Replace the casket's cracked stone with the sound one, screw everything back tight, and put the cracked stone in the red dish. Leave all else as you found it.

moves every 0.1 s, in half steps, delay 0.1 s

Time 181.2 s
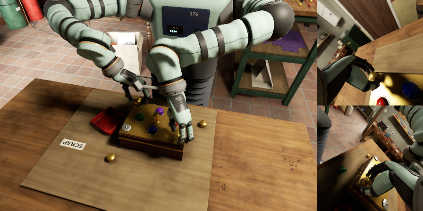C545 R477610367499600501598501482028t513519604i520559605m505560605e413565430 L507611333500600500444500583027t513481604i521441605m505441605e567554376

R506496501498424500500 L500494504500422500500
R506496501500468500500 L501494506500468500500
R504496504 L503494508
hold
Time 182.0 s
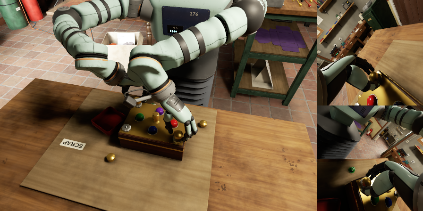C545 R478610367501600500596499526028t513519604i520559605m505560605e421569422 L507610333500600500413500549028t513481604i521441605m505441605e551553382

R504498502
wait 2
Rt500503500i500496500m500497500 Lt500496500i499503500m500503500
Rt500505500i500495500m500496500 Lt500495500i499504500m500504500
R502496502498502502500m500496500 L504496504500502500500i500504500m500504500
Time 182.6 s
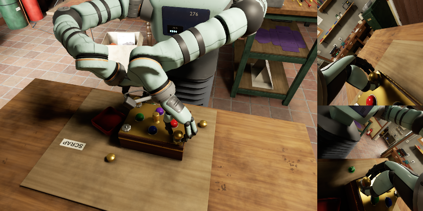C545 R478610367500600500596499526027t513519604i520559605m505560605e421570421 L507610333500600500413500550027t513481604i520441605m505441605e551553382

Rt500501500i500496500m500495500 Lt500496500i500504500m500505500
R502498504500502500500t500502500i499499500m500499500 L502496502500502500500i500501500m500501500
R502498502500504500500t500508498i499496499m500498499 L502496502500504500500t500491497i499503499m500503498
R500496502500516500500t501514496i499494498m500496498e493494507 L502498504500516500500t501485495i499505498m500505497
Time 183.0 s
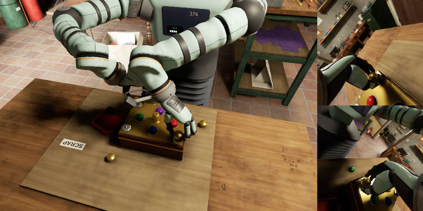C545 R478610367500600500597500525021t513521605i521555606m505555605e421569422 L507610333500600500414500551020t513478605i520445605m505445606e551553382

R500496502500534500500t501514496i499494498 L502498504500534500500t501485495i499506498m500506497
R502498502500566500500t502514496i499492498m500494498 L504496502500566500500t500485496i499507498m500507498
R502498504500596500500t502511497 L506496501500596500500t500488497
R502496504500608500500i499493498m500495498e463450550 L506498501500608500500t500490498i500505499m500505499
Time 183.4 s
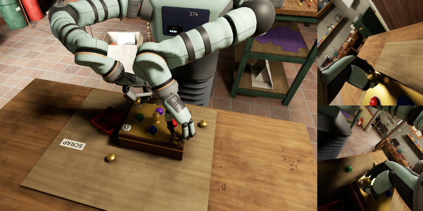C545 R478610367500600500600500497018t512524604i520555605m505555605e416567426 L507610333500600500431500573018t514476604i520445605m505445605e559552379

R502496502498610500500t503512497i498492498m499494498 L504498502500610502500t500488497i499506499m500506498
R502496502498608500500t503514496m499493498 L504496502500608502500t499486496m500506498
R502496504500604498500t503515496i498491498 L504498502500606500500t499485495i499507498m500507497
R502498504500606498500 L504498502500606500500
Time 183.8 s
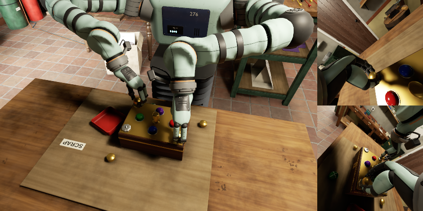C545 R478610367499600500566501425018t512524604i520555605m505554605e411554435 L507610333500600500506500600018t514476604i520445605m505445605e582559374

R502498502498610500500i499491497 L504498502502608500500
R502496502498610502500 L504498500502610502500
R502496502500610502500 L504498500500610502500
R502496500500610502500 L504498500500610502500
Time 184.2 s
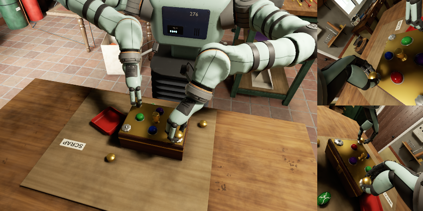C545 R478610367501600500491500400017t512524604i521554605m505555605e420543430 L507610333501600501577499564017t514475604i520445605m505445605e594569374

R502498500500612502500 L502498500502610502500
R502496502500612502500 L502498500502612502500
R500496502500606504500 L500498500500606502500
R500496500500568504500 L500498502500570502500
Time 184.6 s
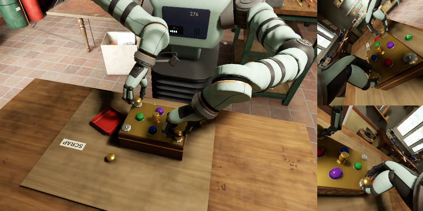C545 R478610367501600500420501440017t512524604i521554605m505554605e443532421 L508610333501600500599499486017t514475604i520445605m505444605e586577373

R502496502500526502500 Lt498487496
hold
Lt498490497m500507498
Rt504510497i498494498m501496498 L500496502500500500500t497492498i499506499m500506499
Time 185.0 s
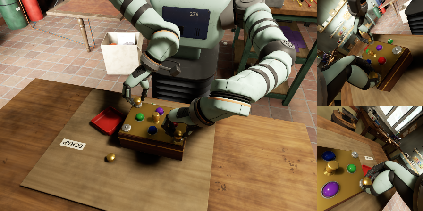C545 R478610367500600500406500467017t512524604i521554605m504554605e453530419 L508610333500600500590500457018t514475604i520445605m505444605e577577373

hold
R500496502500498500500t502506499i499497499m500498499 Lt499495499i499503499m500503499
R500496502500494500500t499501500i500499500m499499500 L500498502500494500500t500499500i500500499m500500499
R500498502500488500500t499499500i501500500m499500500 L500498502500486500500t500500499i500499500m500499500
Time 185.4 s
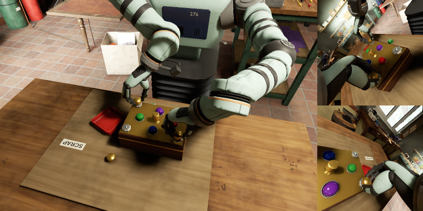C545 R478610367500600500406500466018t513524604i520555605m505555605e452530419 L508610333500600500590500457019t514476604i520445605m505445605e577577373

R500498502500478500500t499499500i500501500m500501500 L502498502500478500500t500501500i500498500m500498500
R500498502500456500500t499498500i500502500m500502500 L500498502500456500500t500502500i500498500m500498500
R500498502500422500500t499498500i500503500m500503500 L500496502500422498500t500502500i500498500m500498500
R500498504500398500500t500497500m500504500 L502496504500398500500i500498500
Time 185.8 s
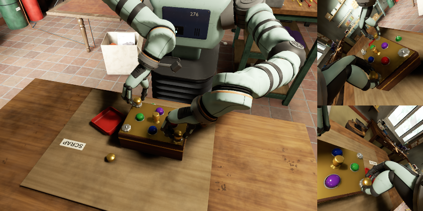C545 R478610367500600500419500442022t512521605i521556605m504557605e447531421 L508610332501600500599499484023t514478604i521442605m505442605e583578373

R499496506500392498500i500502500m500502500 L501496506500392502500
R498496504500390498500 L499496506500392502500
R496498502500390500500i499501500m501500500 L496496504500392500500t500501500
R496498502500392500500 L498496502500392500500t499501500
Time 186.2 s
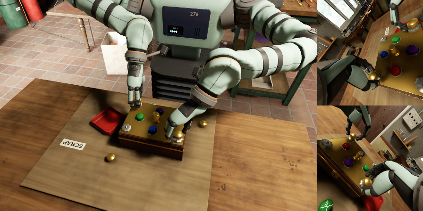C545 R479610367499600501487501401027t512519605i521559605m504559605e424541428 L508610333501600500580499561025t514479604i521440605m505441605e595571374

R498498502500394498500 L500496500498392500500t499502500
R500498500500394498500 L500496500498392500500e428452501
R500498500500394498500 L500496500500394500500i499500500
R500496500502394498500 L500496502500394500500
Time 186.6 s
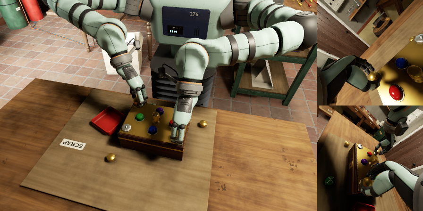C545 R478610368498600500562501422027t512519605i520559605m505559605e412552435 L508610333500600500511500599027t513480604i521440605m505441605e586560374

R502496500502394498500 L500496502500392498500
R502498500500392498500 L500496502500390498500
R502498502500388498500 L502496502500390498500
R504498502500402498500 L502494504500404498500
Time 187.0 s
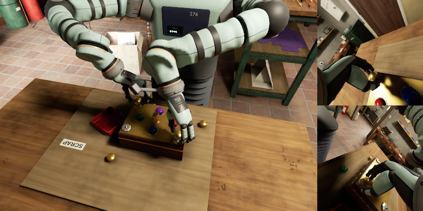C545 R478610367499600500600501492027t512519605i520559605m505559605e414565429 L507611333500600500435500576027t513481604i520440605m505441605e564552378

R506496501500444500500 L501494506500444500500
hold
hold
hold
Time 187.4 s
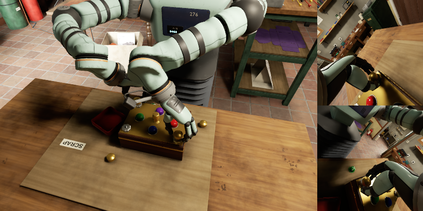C545 R478610367500600500596500527027t512519605i520559605m505559605e421569421 L507610333500600500413500549028t513481604i520440605m505441605e551552382

hold
Rt501502500i500499500m500499500 Li500501500m500501500
Rt501506500i500495500m500495500 Lt499496500i500505500m500505500
R502498502500502500500
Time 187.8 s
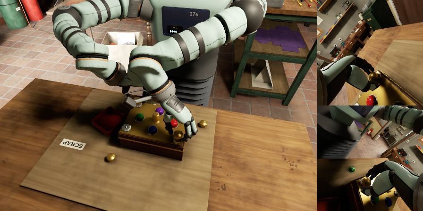C545 R478610367500600500596500527026t512520605i520559605m505559605e421569421 L507610333500600500413500550027t513481604i520441605m505441605e551553382

Rt500505500i500495500m500495500 L502496502500502500500i500505500m500505500
R502496504500502500500t500503499i500499499m500500499 Li500504500m500501500
R502498504500504500500t501510497i499496498m500497498 L502498504500504500500t501495499i500502499m500503498
R502498502500516500500t502516495i499494498m500495498 L502498504500516500500t501489497i499504498m500506497
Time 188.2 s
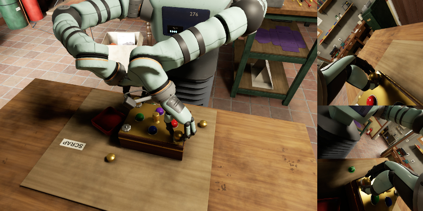C545 R478610367500600500597500525021t512522605i520555605m505555605e421569422 L507610333500600500414500551021t512479604i520445606m505445606e551553382

R502496502500536500500t502517495m500494498 L502496504500536500500t502487496i499505498m500507497
R502496504500568502500i499493498 L504496502500566500500t501488497
R502496504498594502500i499492498m500494498 L504496502500594502500i499507499m500507498
R502496504498606500500 L504496504500608502500t500487496i499507498m500507497
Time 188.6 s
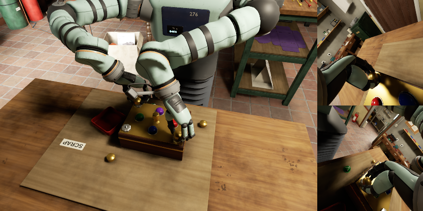C545 R478610367499600501599501487018t512524604i520555605m505555605e416567426 L507611333501600500439500579018t514477604i520446605m505446605e559551379

R502496502498610498500 L504496502500610502500t500486496m500508497
R502496502498608498500 L502498502500608502500i499508498
R502496504500606500500 L504496502500606500500
R502496504500606500500 L504496502500606500500
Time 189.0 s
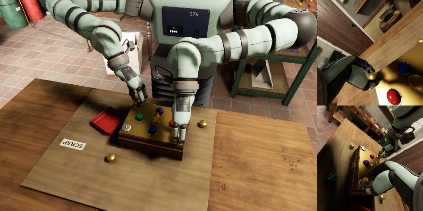C545 R478610367499600500559501419018t512524604i520555605m506555605e411556435 L507610333501600500516500599018t514476604i520445605m505446605e582558374

R502496502500608500500e549448469 L504498502500608502500
R502496502498610500500t504515495 L504498502502610502500
R502496502498612502500 L504498502502610502500
R502496502500612502500 L502498502500610502500
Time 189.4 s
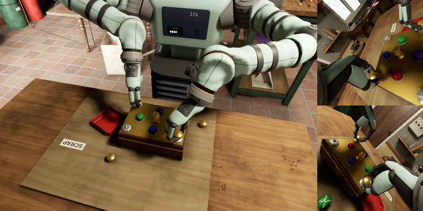C545 R478611367501600500481501402018t512524604i520555605m506555605e420544430 L507610333501600500583499555018t514476604i520445606m505446605e595568374

R502496502500610502500 L502498502500610502500
R502496500500610504500 L502498500502610500500t498487496
R502496500500606504500 L502498502502606500500
R502496502500570502500 L500498504502570502500
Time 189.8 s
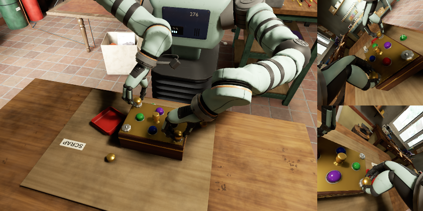C545 R478611367500600500415500448018t512524604i520555605m506555605e442533421 L508610333501600500597499476017t514475604i520445606m505446605e586577373

hold
R500494502t505516496
Lt498492498i499506498m500505498
hold
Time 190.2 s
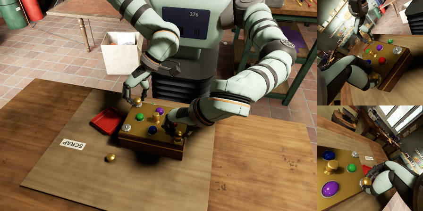C545 R478610367500600500406500466018t513524604i520555605m506555605e452531419 L507610333500600500590500457017t513476604i520445606m505446605e577577373

hold
R502496500500498500500t502509498i499496499m499496499 L502498502498496500500t500495499i500503499m500503499
R502496500500492500500t500501500i500499500m500499500 L502498502498492500500t500499500i500501500m500501500
R500496500500482500500t500499500i500501500m500501500 L502498502500482500500t500501500i500499500m500499500
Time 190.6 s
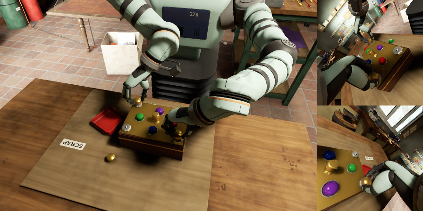C545 R478610367500600500406500465019t513524605i520555605m505555605e452531419 L507610333500600499591500459019t512476604i520445605m505445605e577577373

R500498502500468500500t500498500i500501500m501502500 L502498502502466500500t500501500i500498500m500499500
R500498502500436500500t500498500i500502500m500502500 L502498502500436500500t500502500i499498500m500498500
R500498504502406500500t500498500i500503500m500503500 L502496502500406500500t501503500i499498500m500498500
R500498504500392500500 L500496504500392500500t501502500i499498500m500498500e563462508
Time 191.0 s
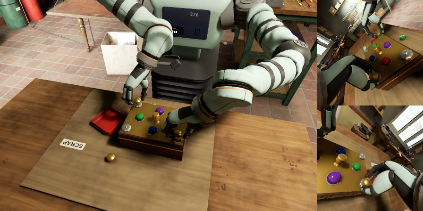C545 R478610367500600500426500433023t513521605i520557605m506557605e443533421 L508611332501600500600499495023t512478604i520442606m505443606e586577373

R498498504500390498500t500498500i500502500 L499496506498390500500
R496498504500390498500 L499496506498390502500
R496498504500390500500 L498496504500392502500
R498498502500392500500 L498496500500392502500i500499500
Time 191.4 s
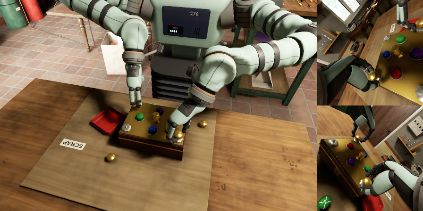C545 R478610368499600501499501400027t513519605i520559605m506559605e421544429 L508611333501600500571499570026t513480604i519441606m505441606e595567374

R500498500500394498500 L500496500500394500500t500501500
R500498500500396498500 L500496502500394500500i501500500
R500498500500396498500 L500494502498394500500m500499500
R500498500502394498500 L500496502498392498500
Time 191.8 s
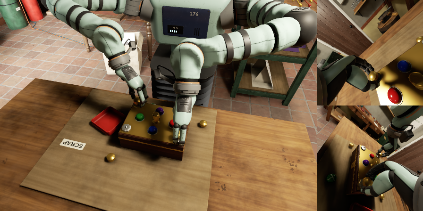C545 R478610367498600500571501430027t513519605i520559605m506559605e411554435 L508611333499600501499499600027t513480604i520440606m505441606e583557374

R502496500502390498500m500501500 L500496502500390498500
R504496502500390498500 L500496502500390498500
R504498504500392498500 L500496504500394500500
R504498502500426500500 L501494506500428500500
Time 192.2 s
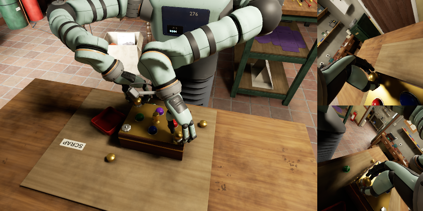C545 R478610367500600500600500504028t513519605i520559605m506560605e415567427 L507611332500600500426500568028t513481604i520440606m505440606e560551379

R506496501 L501494506500472500500
R504496504500494502500
hold
hold
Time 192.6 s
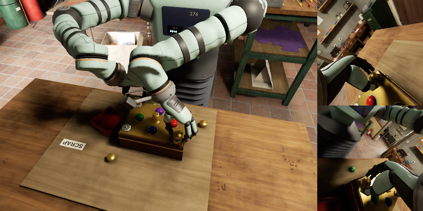C545 R478610367500600500596500527028t513519605i520559605m506560605e421569421 L507610333500600500413500550028t513481604i520440606m505440606e551552382

R502498502t500503500i500498500m500498500 Lt500499501i500503500m500502500
R502498502500502500500t500507500i500495500m500495500 Lt500496501i500506500m500506500
Re502510498 Lt500495500i500506500
R502496504500502502500i500495500m500495500 L502496502500502500500t500494500i500505500m500505500
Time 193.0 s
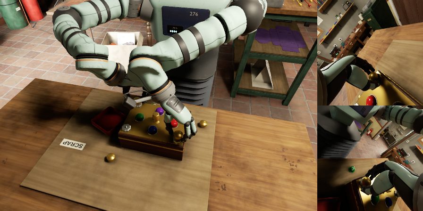C545 R478610367500600500596500526022t513522605i520556605m506557605e421569421 L507611333500600500413500550023t513479605i520444606m505443606e550552382

Rt500504499i499498500m500499500 Lt500494499i499503499m500502499
R502496502500504500500t501511497i499496499m500497499 L502496504500504500500t501488497i499505498m500505497
R502496502500518498500t502517494i498493497m499495497 L502496504500516500500t501483494i498508497m500508496
R502496502498536500500t502518494m499494497 L504496504500534500500t500489496i499505498m500506497
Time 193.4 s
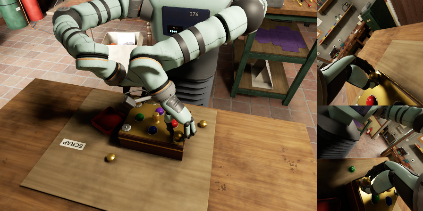C545 R478610367500600500597500523019t512523605i520555606m506556605e421570422 L507610333500600500415500553019t513476605i520446605m505444605e551552382

R502496504498566502500t502518494i499491497m499492497 L504496504500566500500t500490497
R504496504500594500500m500493498 L504496502500596500500
R504496502500608500500 L504496504500608502500t500489497i499506499
R502496502498610500500 L504496504500610502500t500487497m499506498
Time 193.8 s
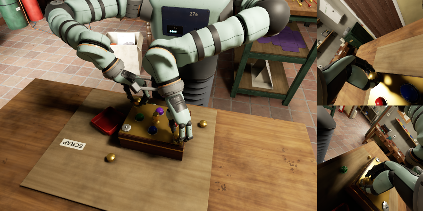C545 R478611367499600501594501467017t512525604i521555605m505555605e413567429 L507611333501600500456500590018t513476604i520446605m506445605e564551378

R502496502498610498500 L504496502500610502500t500486496i499508498m499507497
R502496502500610498500 L504498502502610500500m499508497
R502496502500610500500 L504498502500610500500m500508497
R502496502498610500500 L504498500500610502500
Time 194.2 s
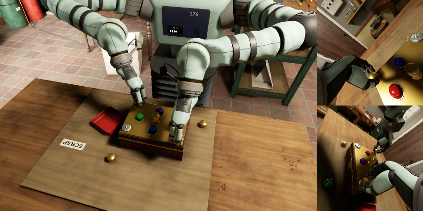C545 R478611367500600501540501408017t511525604i521554605m505555605e411555435 L507610333501600500537499593017t514475604i520446605m505445605e586560374

R502496500498610500500 L504498500502610502500
R502496500500610502500 L504498500500610500500
R502496500500612502500t505517495m500492497e605438447 L504498500500608502500
R502496500500612502500 L502498500502608502500
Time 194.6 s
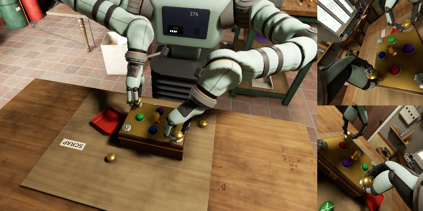C545 R478611367501600501459501409017t511525604i521554605m505555605e423544427 L507610333501600499594499535017t514475604i521446605m505445605e595570374

R500496500500610504500 L502498500502610502500
R500496500500604504500 L500498502502604502500
R500494500500566502500 L500498502502566502500
L500498502500524500500t498487495i498509497
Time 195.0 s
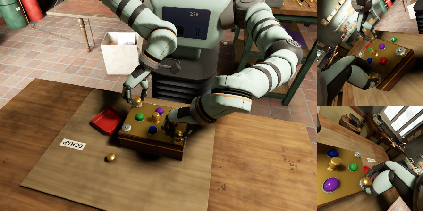C545 R478611367501600500407500463017t512524605i521554605m505555605e447533419 L508610333500600500592500461017t514475604i521445606m505445605e580577372

L500498504
R502496502500500502500 L500498504
hold
Rt505513496i498494498m500495498
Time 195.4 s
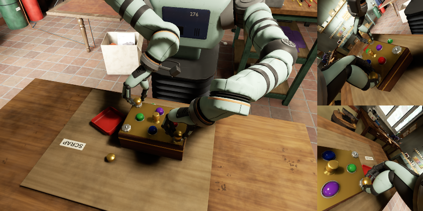C545 R478611367500600499406500467017t512524605i521554605m505555605e450532419 L508610333500600499590500456017t513475604i520446605m505445605e577576373

Rt503510498i498495499m500496499 Lt499490497i499506498m500506498
R500496500500496500500t501504500i499498500m500499500 L500498502502496500500t500497499i500502499m500502499
R500496500500490500500t499500500i501500500m500501500 L500498502502490500500t500501500i500499500m500499500
R500498502500482500500t500499500i501501500 L500498502502480500500t500501500i500499500m500499500
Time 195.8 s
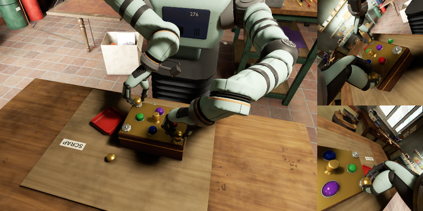C545 R478610367500600500407500465019t512523605i520555606m505555605e450532419 L508610333500600500591500458018t513476604i521445605m505444605e577576373

R500498502502468500500t500499499i501502499m500502499 L500498502500466500500t500502500i500498500m500498500
R500498502502436500500t500498500i500503500m500502500 L500498502500436498500t500502500i500498500m500498500e559492502
R500498504500406500500t500496500i500504500m500504500 L500496502500406500500t500503500i499498500m500497500
R499496506500392500500i500502500 L500496504500392500500t500501500m500499500
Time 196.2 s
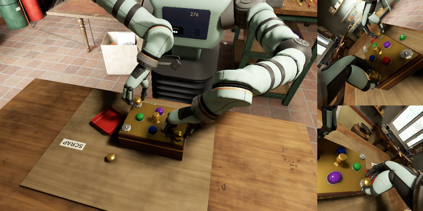C545 R479611367500600501426500433023t512521605i521557605m505558605e442534420 L508611332501600500600499495023t513478604i521442605m505442605e586576373

R499498506500390498500i500501500m500501500 L499496506500390502500
R498498504500390498500i499501500 L499496506500390502500
R496498502500390498500t501500499 L498496504500390502500i500499500
R498498500500390498500 L498496500500390500500t500501500
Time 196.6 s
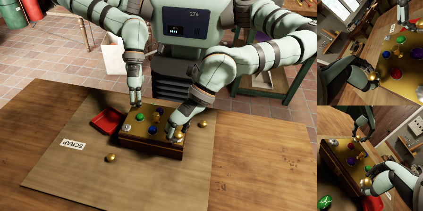C545 R479610368499600501499501400028t512518605i521559605m505560605e420546429 L508611333501600501571499570025t513479604i520441605m505441605e595566374

R498498500500390498500 L500496500500390500500m500499500
R498498500500390498500 L500496502498390500500t500502501
R500496500500390498500 L500496502498390498500
R502496500500390498500 L500496500500388498500
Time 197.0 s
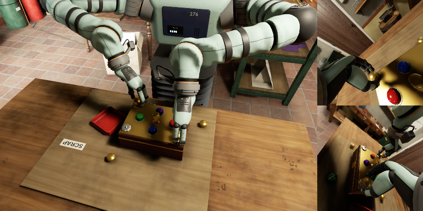C545 R478611367498600501573502432028t513519604i520560605m505559605e410557435 L507611333499600500497500600027t513480604i520440605m505441605e582555375

R504498500500390498500 L500496502500388498500
R504498502500390498500 L500496502500390498500
R504496502500398498500e560522440 L502494504500398500500
R504496502500436500500 L501494506500436500500
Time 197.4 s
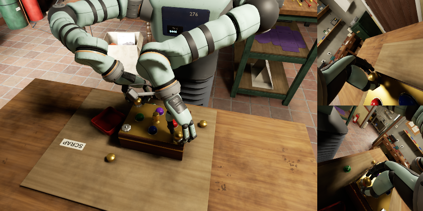C545 R478611367501600500599499516028t513519604i520560605m505559605e419569423 L507611332500600500419500558028t513481605i520440605m505440605e553551381

R506496503500476502500
hold
L502496504500500500500
R500498502
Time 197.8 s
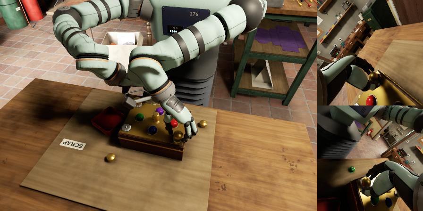C545 R478610367500600500596500527028t513519604i520560605m505559605e421569421 L507610333500600500413500550028t513481605i520440605m505440605e550552383

hold
Rt500502500i500498500m500497500 Lt500496500i500503500m500502500
Rt500504500i500495500m500495500 Lt500494500i500506500m500505500
R502496504500502500500
